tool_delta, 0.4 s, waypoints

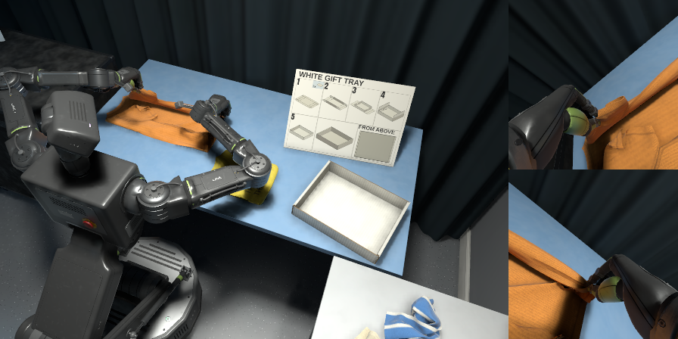R -129 1034 1124, 11 95 30, 30 -32 90, 0, tips 14 46 123, 21 52 126, 1 51 125, -13 47 122, -28 49 109. L -450 986 1212, 12 95 28, -42 30 -86, 0, tips 14 -39 125, 21 -51 126, 3 -48 125, -12 -47 122, -27 -49 109. Base. Camera 1892, 1 78 63, 100 -1 0

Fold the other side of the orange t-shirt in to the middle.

R501495506493501498500t506532482i497478489m503490495r500500500l500500500 L502529513505503505500t506464481i498523489m502509495r500500500l500499500
